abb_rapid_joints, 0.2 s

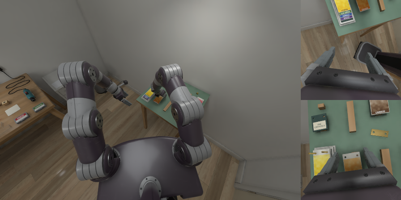R joints -11 46 20 89 -75 25 -57, 555 -181 38, 37 -34 -87, -67 -74 1, 75. L joints 2 41 5 102 43 40 69, 481 108 112, 2 -43 -90, -96 -26 10, 94. Torso joints 717. Base. Camera 14 -9 761, 56 -7 -83, -13 -99 0
T_ROB_R: MoveAbsJ [-11.4,45.9,20.2,88.6,-75.4,24.6,-56.7], vmax, fine, tool0;
T_ROB_R: g_MoveTo 74.8;
T_ROB_L: MoveAbsJ [2.2,40.6,5.4,102.3,43.0,39.6,68.7], vmax, fine, tool0;
T_ROB_L: g_MoveTo 94.0;
Set_torso [717.1];
Set_base [0.0,0.0,0.0];

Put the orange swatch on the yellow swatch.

T_ROB_R: MoveAbsJ [-11.3,46.9,21.2,87.3,-77.1,24.4,-55.0], vmax, fine, tool0;
T_ROB_L: MoveAbsJ [2.2,40.6,5.4,102.3,43.0,39.6,68.6], vmax, fine, tool0;
Set_base [0.0,0.2,0.0];
